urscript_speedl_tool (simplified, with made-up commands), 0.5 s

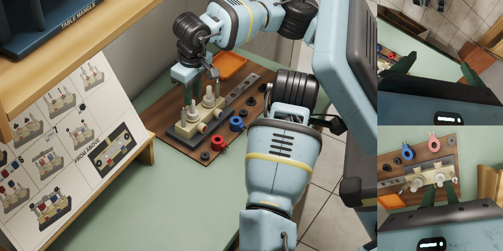R 3 968 1064, 0 100 0, -63 0 -78, 26. L 169 809 670, 0 100 0, -26 0 -97, 110. Base. Camera 1110, 0 71 70, 100 1 0

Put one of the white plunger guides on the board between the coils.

right: speedl(in_tool([0.000, 0.001, 0.035, 0.00, 0.00, 0.00]), a=5)
right: rq_move(194)
left: speedl(in_tool([0.000, 0.000, 0.000, 0.00, 0.00, 0.00]), a=5)
left: rq_move(0)
set_base([0.000, 0.000, 0.000])
